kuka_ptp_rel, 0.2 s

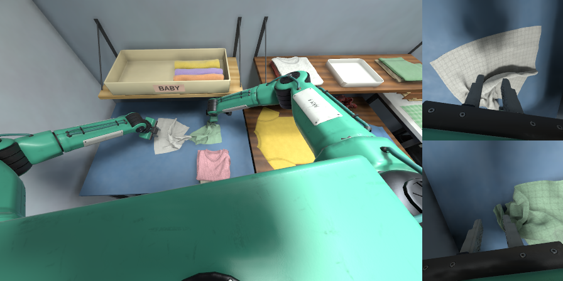R joints 75 17 -120 68 55 -46 -4, 719 -137 68, 43 -6 -90, -89 14 -43, 35. L joints 67 43 -102 91 56 -46 -56, 633 220 104, 33 -16 -93, 82 -45 36, 30. Torso joints 793. Base. Camera 123 -11 807, 49 -9 -87, -18 -98 0

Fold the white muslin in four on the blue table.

R: PTP_REL {A1 1.34, A2 1.60, A3 0.05, A4 4.62, A5 -2.09, A6 -1.05, A7 4.84}
